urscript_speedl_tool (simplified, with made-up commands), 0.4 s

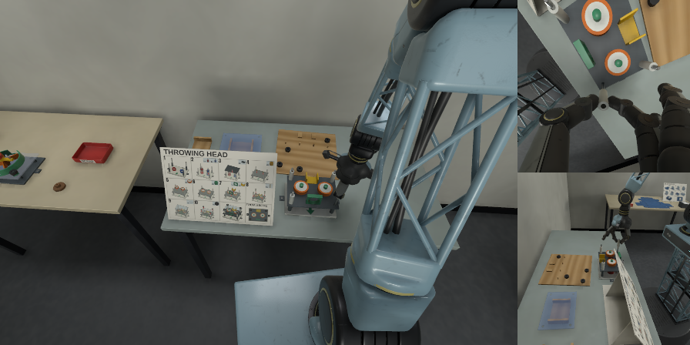R 297 719 488, 1 100 2, 57 -2 82, 12, tips 0 -19 176, 30 100 175, 0 16 178, -30 99 175. Base. Camera 1713, 0 79 62, 100 0 0

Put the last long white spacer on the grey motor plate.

speedl(in_tool([0.000, -0.003, 0.101, 0.00, 0.00, 0.00]), a=5)
rq_move(255)
set_thumb([0.000, 0.000, 0.000])
set_index([0.000, 0.000, 0.000])
set_middle([0.000, 0.000, 0.000])
set_ring([0.000, 0.000, 0.000])
set_base([0.000, 0.000, 0.000])
